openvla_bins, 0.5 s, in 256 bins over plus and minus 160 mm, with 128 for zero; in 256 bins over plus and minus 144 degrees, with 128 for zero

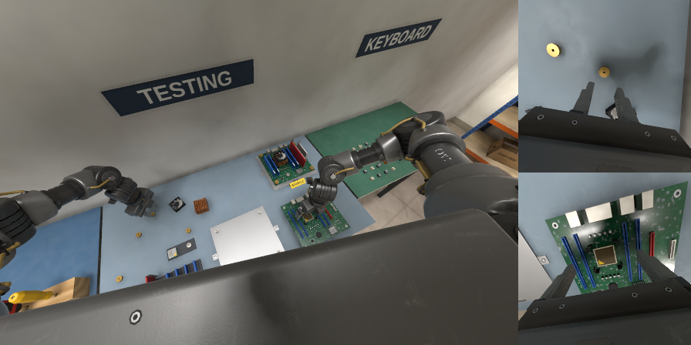R 223 174 772, 0 55 84, 91 -35 23, 110. L -489 174 791, 1 55 84, 13 -83 54, 38. Base. Camera 813, 0 -55 -84

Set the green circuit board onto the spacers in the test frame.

128 128 128 128 128 128 255 113 136 140 128 127 127 88 128 128 128
